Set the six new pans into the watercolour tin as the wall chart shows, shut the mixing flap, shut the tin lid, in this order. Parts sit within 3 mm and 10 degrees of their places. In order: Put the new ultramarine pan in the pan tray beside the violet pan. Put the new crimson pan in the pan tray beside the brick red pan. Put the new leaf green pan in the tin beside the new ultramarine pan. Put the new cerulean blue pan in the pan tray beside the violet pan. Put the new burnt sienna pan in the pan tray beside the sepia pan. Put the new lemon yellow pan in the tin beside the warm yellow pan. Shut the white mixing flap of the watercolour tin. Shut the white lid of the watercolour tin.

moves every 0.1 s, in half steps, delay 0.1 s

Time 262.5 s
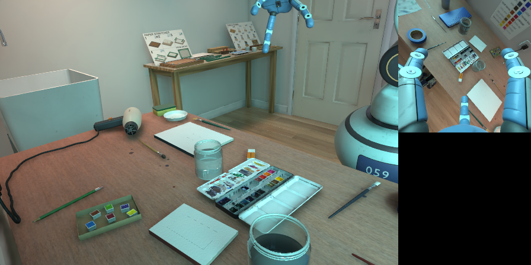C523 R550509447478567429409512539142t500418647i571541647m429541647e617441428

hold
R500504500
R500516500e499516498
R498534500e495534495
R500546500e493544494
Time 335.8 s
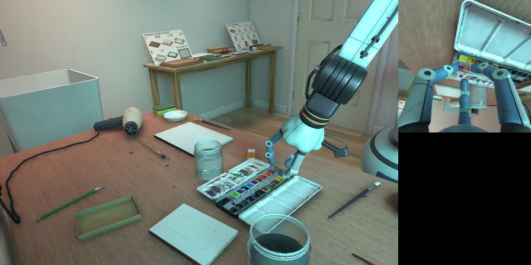C523 R545586403470590531415490449030t500477647i520511646m480511647e623476418

R478492488492448498500
R478494490496448499500
R476496490500448500500
R476498488502448499500
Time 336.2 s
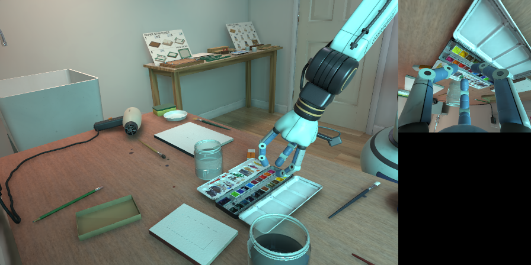C523 R540585401463592514440488421030t500477647i520511646m480511647e626474421

R476498488506448500500
R476500488508448502500
R477502486510448502500
R478504488512450503500
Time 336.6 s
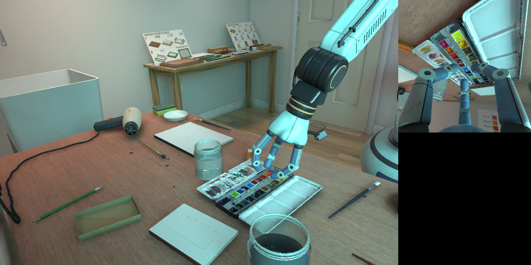C523 R535585397460591503475493403030t500477647i520511646m480511647e625474422

R480506489512454503500
R482508489510458502500
R485508492507464504500
R489508495505472503500
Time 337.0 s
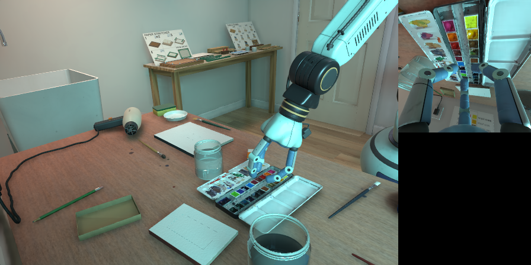C523 R530586395458591497509500400030t500477647i520511646m480511647e622476421

R494506499503480503500
R496504499501486502500
hold
hold
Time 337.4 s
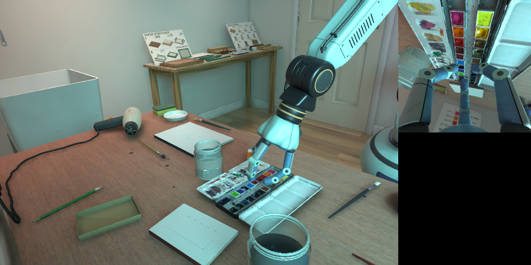C523 R529587394457590493522503403030t500477647i520511646m480511647e620476421

hold
R500512500
R498522500
R499520498
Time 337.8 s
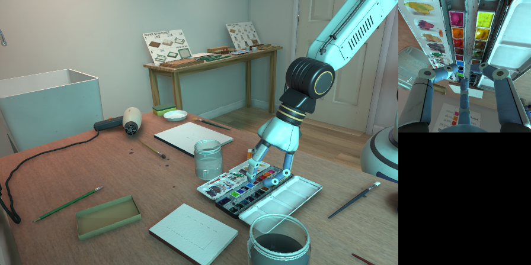C523 R529589394457590493522503403030t500477647i520511646m480511647e620477421

R500512500
R501506502
R503504503
R503502503
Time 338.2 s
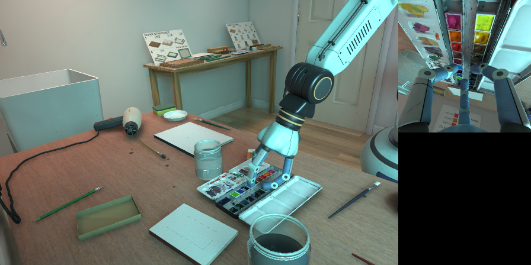C523 R529591394457590493522503403029t500477647i518511646m480511647e618478420

R503500503i503501502
R503500503
Ri504501502
hold
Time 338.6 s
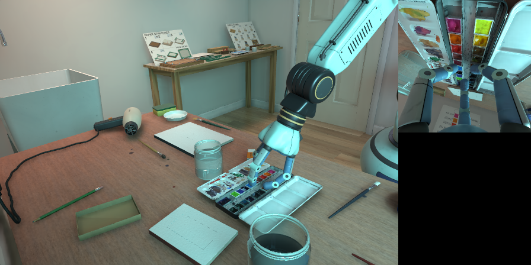C523 R530591395457590493522503403029t500477647i518511646m480511647e619477421

R500500500i505501502
R500492500
R500484500i505501502
R498478500i502501500
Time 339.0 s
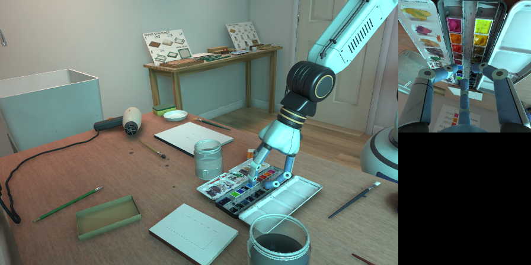C523 R530590395457590493522503403031t500477647i521512648m480511647e619477421

R498478500i499500499
R500486500i498500499
hold
hold
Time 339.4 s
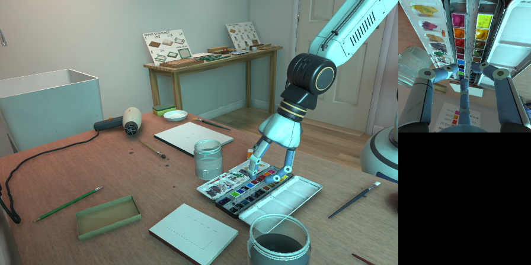C523 R530586395457590493522503403031t500477647i521512647m480511647e622476422

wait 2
R500496502492510498500t500498500i501500500m498501500
R499490506486522497500
R498486510481530495500m499501500
R497486512474538496500
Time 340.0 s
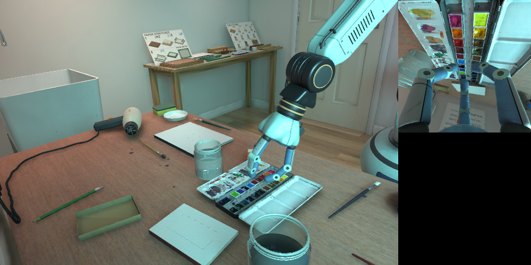C523 R530585395457590492515498401033t500475647i521512647m479512647e622475422

R496486516470542495500
R495486519469546492500
R495486519471546493500
R495488521471548493500
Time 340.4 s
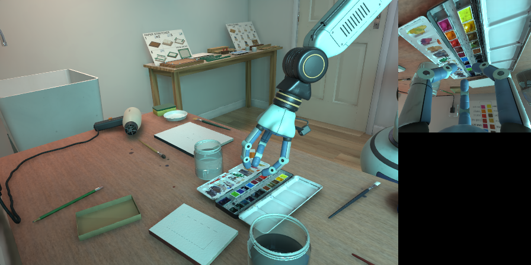C523 R529582399458590486483477404034t500475647i522512647m479512647e623474424

R497490522471548491500
R495490521471548491500
R495492521473546491500
R494494523471548491500
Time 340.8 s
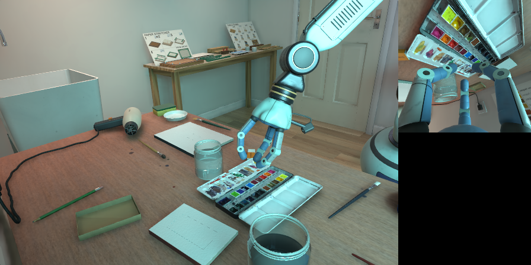C523 R528580403457589482449460424034t500475647i522512647m479512647e624473426

R494494525472548489500
R494496523472548489500
R494498523474546489500
R496498524474546487500
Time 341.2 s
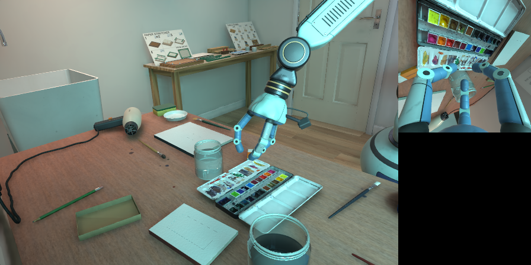C523 R527578408457588479423452458034t500475647i522512647m479512647e624473428

R494498523472546487500
R494498523472546487500
R494500523473546485500
R494502525471546484500
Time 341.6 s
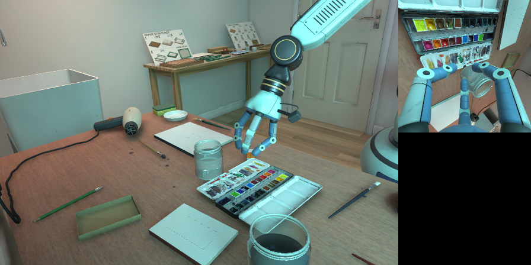C523 R525578413458587476410456498034t500475647i522512647m479512647e623473429

R494502523471544484500
R494504523469544482500
R494506523470544480500
R495506521470542480500
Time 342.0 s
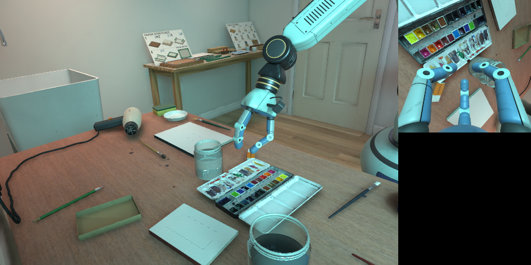C523 R524579419459586470412472538034t500475647i522512647m479512647e621474431

R495508521470542480500
R495510521470540480500
R496510517472536481500
R496510516473534483500
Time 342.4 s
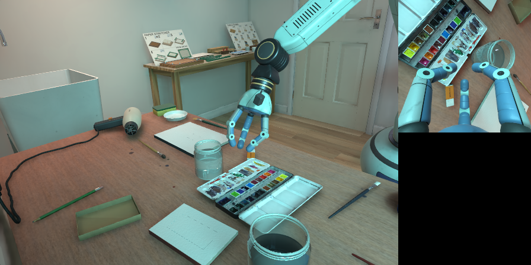C523 R523580423462585463427497568034t500475647i522512647m479512647e617476433

R497510512479528486500
R498508510483522487500
R499506506488514491500
R499506504493510494500
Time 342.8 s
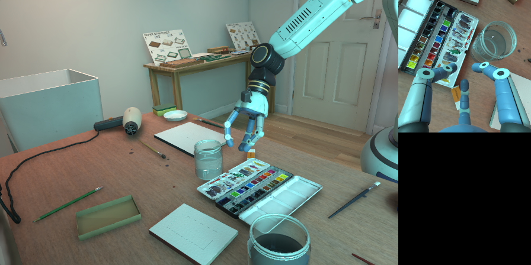C523 R523582426463582457444517581034t500475647i522512647m479512647e613478435

R500504502497506497500
hold
hold
hold
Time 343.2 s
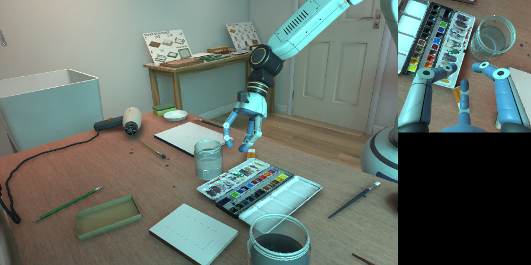C523 R522583426463582456449521583034t500475647i522512647m479512647e612478436

R502524499
R505546497
R505546497
R505530497500502500500
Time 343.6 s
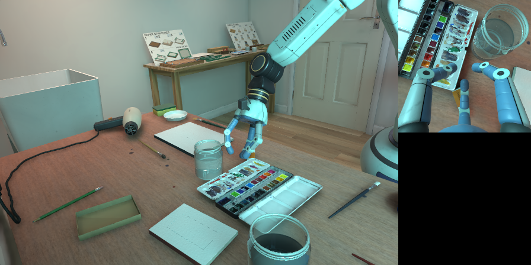C523 R523589426463582456448521583034t500475647i522512647m479512647e610480436

R508516494
R509506490
R509498488
R509494490502498500500
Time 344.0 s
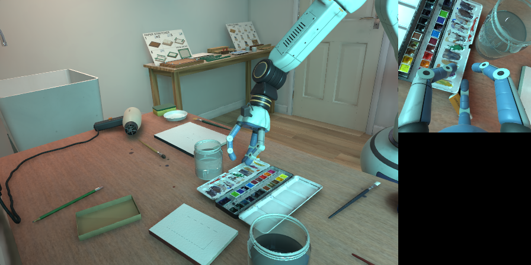C523 R524592425463582456449521583033t500475647i522512647m479512646e608480436

R509484490505488505500
R509474488511478513500
R510472486514474518500m500499500
R512476486516474518500
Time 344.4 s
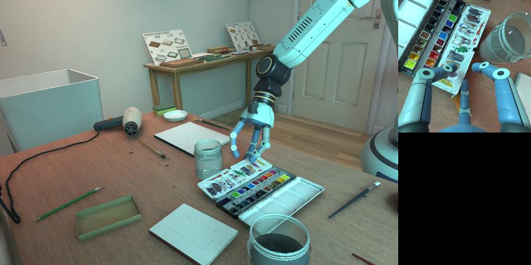C523 R527588422462582457439513578034t500475647i522512647m478513647e612478434

R512478484516474516500
R515480483516474516500
R515482483518474519500
R515482481518474519500
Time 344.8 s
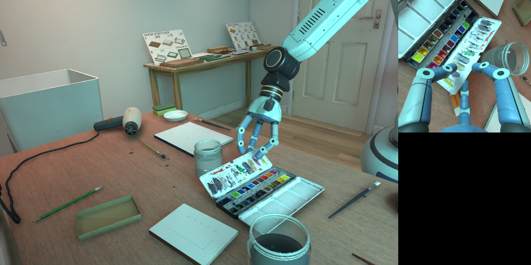C523 R529584419460582459426497567034t500475647i522512647m478513647e618475432

R517484480518474517500
R517488480519474515500
R517490480517472515500
R517494480517472515500
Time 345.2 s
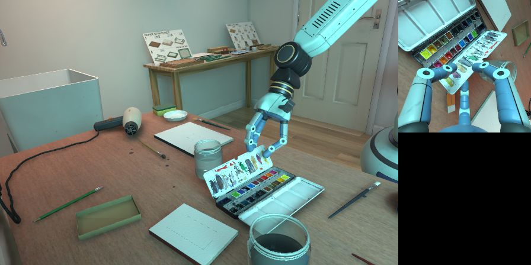C523 R532581415457582462416478549034t500475647i522512647m478513647e625472431

R516496479517472515500
R517498480515472514500
R517500482515470514500
R515500483516470512500
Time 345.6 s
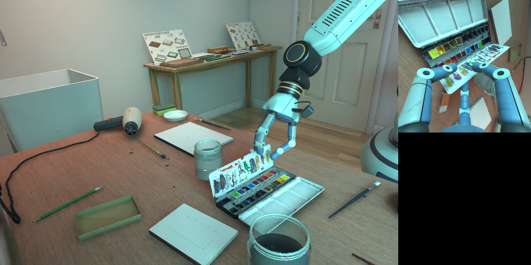C523 R537580410456582463411462523034t500475647i522512647m478513647e629471430

R515504483517470513500
R515504483517470513500
R513504483516472512500
R512506484515470514500
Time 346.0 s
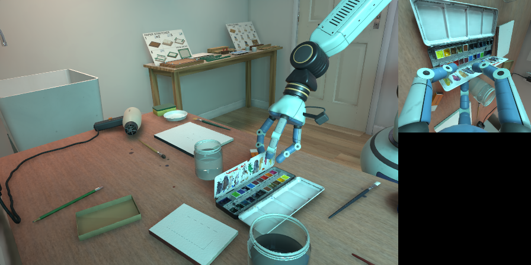C523 R540580406456582464412452497034t500475647i522512647m478512647e632470429

R511508488515470514500
R510510494516472512500
R513514497512478509500
R517518498508484508500
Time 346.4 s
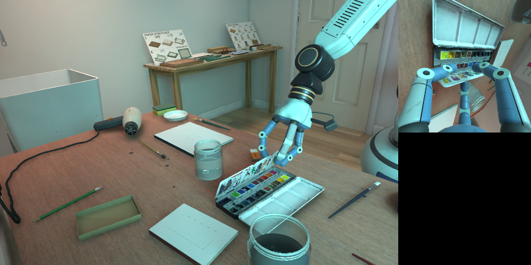C523 R542582404456582463421445472034t500475647i522512647m478512647e632470429

R518520500507486506500
R518520502507486506500
R514518501505490505500
R510514502505494503500
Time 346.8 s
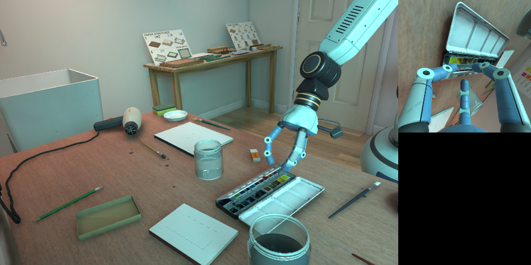C523 R546586404456582463427443462034t500475647i522512647m478512647e632470429

R506510501
R502504500500498500500
R500500500
hold
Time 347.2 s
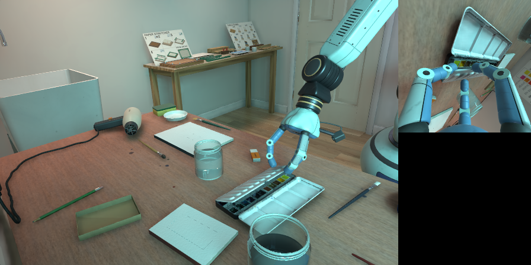C523 R547588404456582463429443459034t500475647i522512647m478512647e631470428

hold
hold
R498500500
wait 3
R508502500500502500500
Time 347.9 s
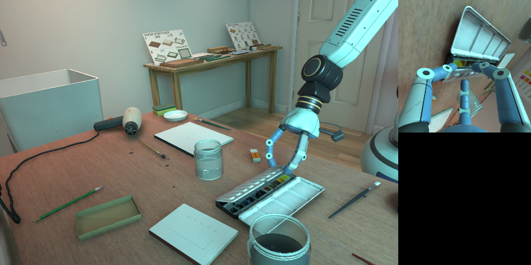C523 R547588404456582463429443459034t500475647i522512647m478512647e631470428

R516504500500506500500
R516506504
R511506507
R507504506
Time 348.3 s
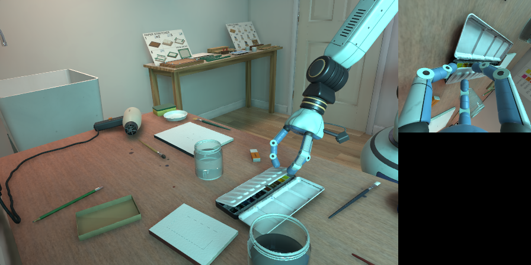C523 R550589405455582464428443461034t500475647i522512647m478512647e633470428

R505504503
R505506503
R505506503
R507500506t500496501
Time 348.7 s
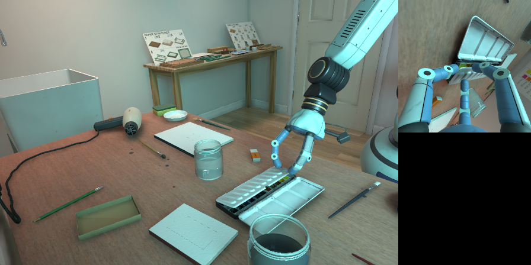C523 R551590405455582464428443461032t500478645i522512647m478512647e633470429

R507494506502498500500
R502486500510488502500t500499500
R496482493520476503500
R489480485526468504500
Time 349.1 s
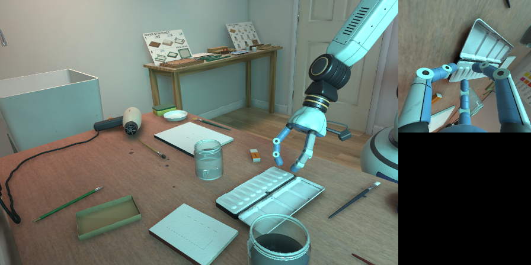C523 R552588406456583466431445453034t500474647i522512647m478512647e635469429

R486482480530462505500
R484484480532458506500
R483486479530456505500
R483490477526454504500
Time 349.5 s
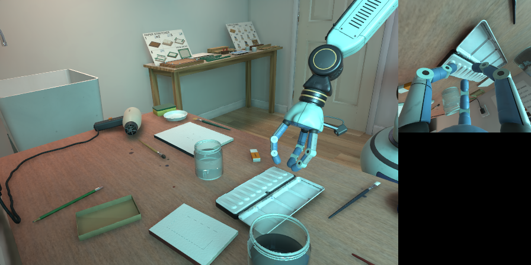C523 R549584402462588473452456425034t500475647i522512647m478512647e636469428

R482494475526454504500
R480496474524454502500
R482498475523454500500
R483500477521458497500
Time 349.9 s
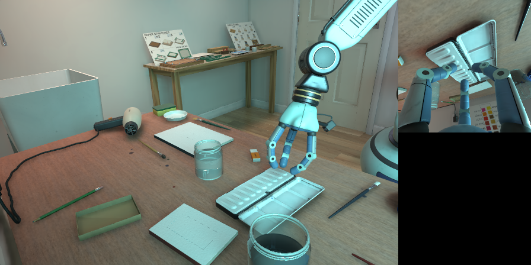C523 R545583396469592477483471406034t500475647i522512647m478512647e631471427

R486502480517462496500
R487504484514468495500
R490504489511474497500
R494504492509482498500
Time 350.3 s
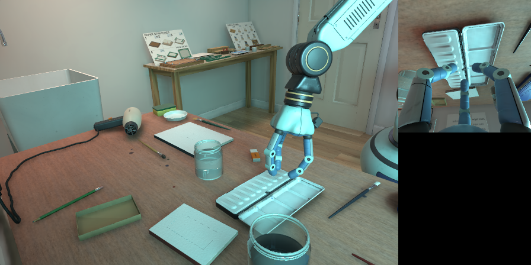C523 R542583393477596482506483402034t500475647i522512647m478512647e625473424

R495504495504488499500
R499504498502494499500
hold
hold
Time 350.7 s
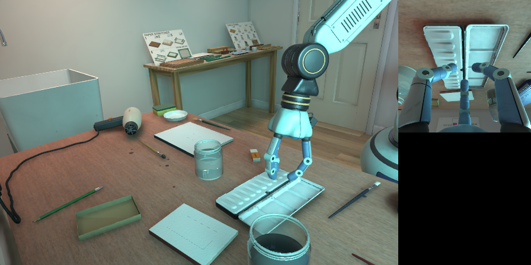C523 R541584392480597484516487402034t500475647i522512647m478512647e623475423

Ri501501500
Rt500487503i511507503m489507503
Rt500457503i536521503m464521503
Rt500434491i557533492m441534491
Rt500435478i559534479m441534480
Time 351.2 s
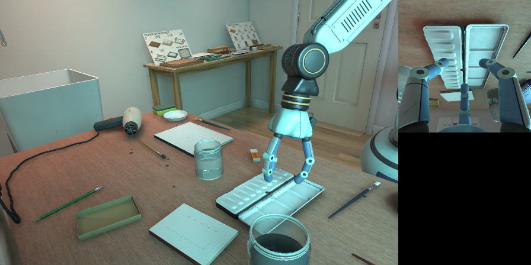C523 R541584392480597484516487402089t500445651i544526652m456526651e623475423

Rt500459478i541524478m460523478
Rt500484488i520512485
hold
Rt500495494
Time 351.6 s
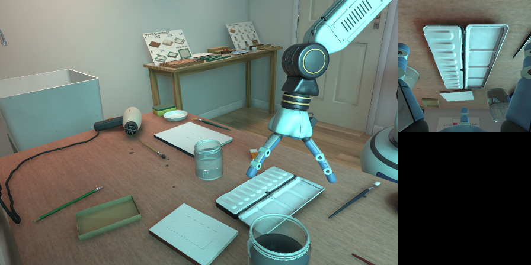C523 R541584392480597484516487402142t500394631i594555630m406554630e623475423

Rt500497497
R500504500t500504504i496497503m505497504
R500520498
R499534498t500504503i496497503m505497503
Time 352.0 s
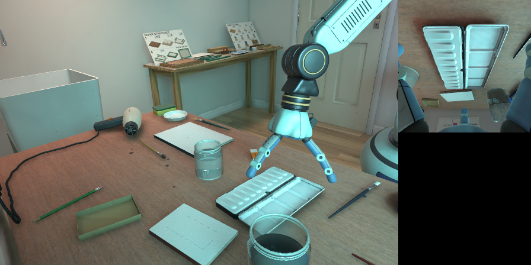C523 R541585392480597484516487402142t500394630i593553631m408553631e623475423

R499538498t500506505i495498503m504498503
R500534500t500505504i495498503m504498503
R500522500t500502501i498499501m502499501
R500514500t500508504i490494507m512493507
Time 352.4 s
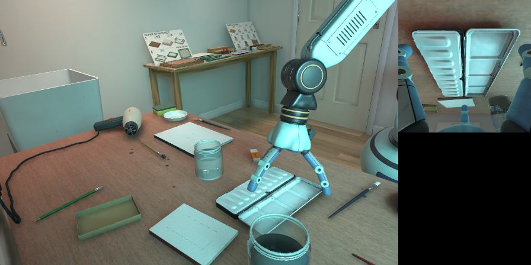C523 R541592391480597484516487402142t500400635i588551634m412551635e619477422

Rt500501501i499499501m500500499
Rt500499500m498501499
hold
R500500500
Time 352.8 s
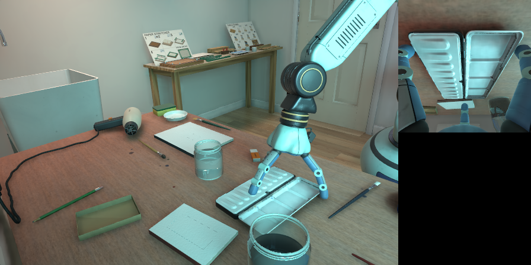C523 R541594391480597484516487402142t500402636i585549636m415549636e618478421

Rt500509506i492495506m507496506
Rt500512509i489494509m511493509
Rt500512508i489494508m512493509
Rt500501500i501501499m512493507
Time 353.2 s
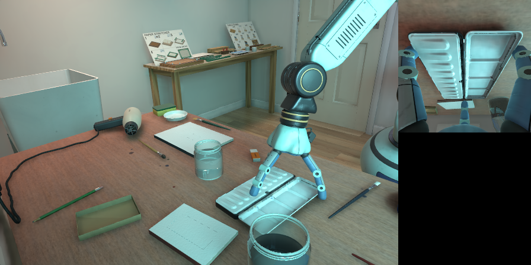C523 R541594391480597484516487402142t500408642i581547640m421545642e618478421

Rt500502500i495496503m502499501
Rt500505502i490493505m504498501
Rt500508504i486491508m506497502
Ri488491506
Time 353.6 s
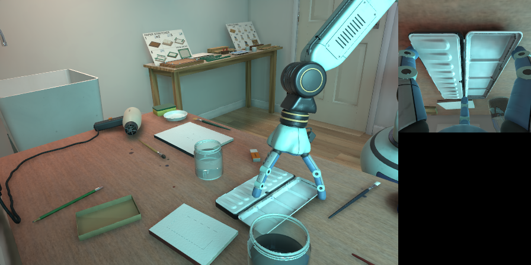C523 R541594391480597484516487402142t500409641i580547640m429541646e618478421

R500502500i490491506
hold
hold
R498504500500500502500
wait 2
R500502500498500500500i492489506
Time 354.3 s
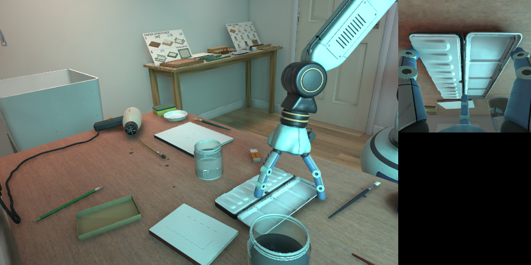C523 R541594392480597484516487402142t500409642i578548641m434538648e618478421

R500500500495500497500
R498496501491500494500
R497492503488500491500
R497490505484500488500
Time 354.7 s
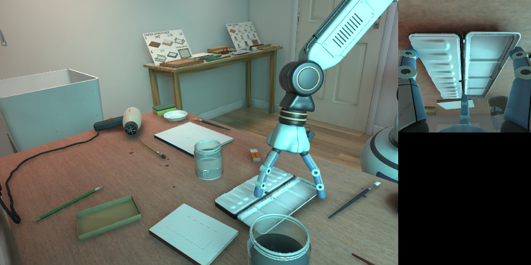C523 R541593392482597481516484403142t500409642i579547641m434538648e618478422

R497488505483500487500
R494486507483500487500
R494486509483498487500t499508503i493490504
R494486509483498487500
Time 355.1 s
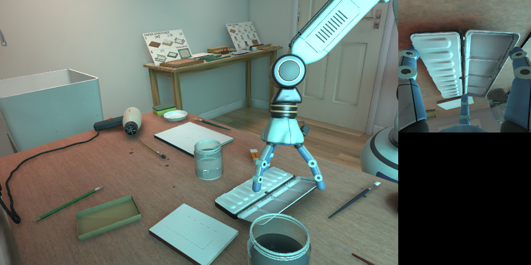C523 R541591392490595472514473405142t500410642i578547642m434538648e615479424

R496488509484500488500
R495490511486500488500
R495490511486500490500
R495492511488500491500
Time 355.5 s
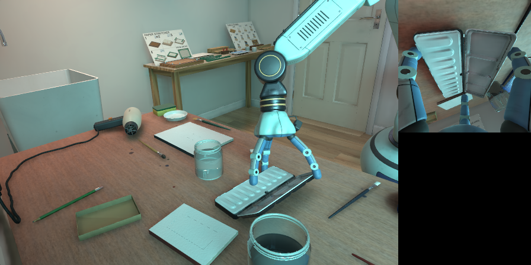C523 R540587394500591459510459409142t500412643i576544643m434538648e611480426

R497494512490500491500t499510504i492491505m505497502
R496494509490500491500t499510505
R496494509489498493500t499511505i492491505m506496502
R496496507489498493500t499511504i491491504m505497501
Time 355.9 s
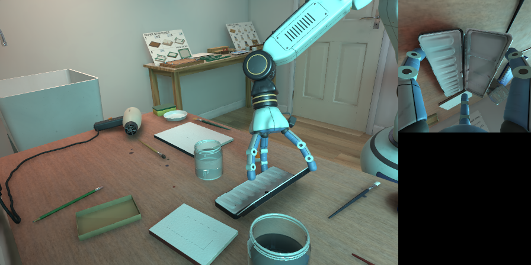C523 R539585396506587451507451413142t500417645i573542645m437537649e607482428

R496498507491500494500t499511503m504497500
R499500506493500494500t499510503
R499500504495500497500
R497502503495500497500t499508502i493492503m502499500
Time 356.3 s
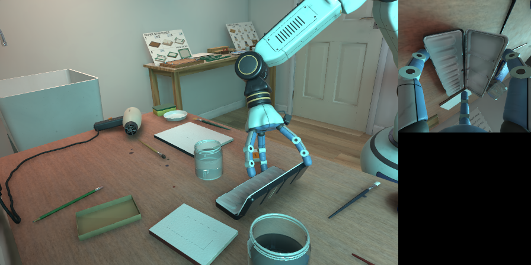C523 R538584398511583445504445417133t500422648i569540646m442533650e604484430

Rt500504500i490497502
R500500500i492499501
Rt500501499i496500500m499501499
Ri500501499m498501498
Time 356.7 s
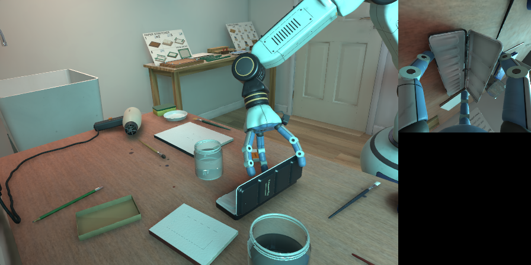C523 R538584399512582444504443418121t500428649i560533649m444532650e603485431

R498500500502498500500
R494496499509490504500t500498500i504502499m496503499
R490492498515482508500t500494499i508504499m491505499
R487490495520478509500t500493499i509505499m490506499
